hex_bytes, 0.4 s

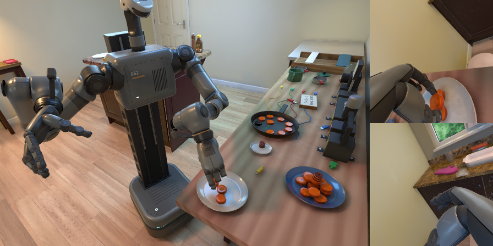R -300 284 358, 79 46 -40, -49 9 -87, 96, tips 17 -13 122, 29 106 123, 6 107 125, -18 107 121. L 62 512 443, 24 97 1, -17 3 99, 16, tips 16 -24 124, 25 -68 125, 6 -45 65, -13 -42 58. Camera 576, -4 54 84, 100 7 0

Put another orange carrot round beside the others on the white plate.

8018008018008008000008008008008008008008008008008008008008767B58B48037FE817FDF8068128047FF7ED809800800800800800800
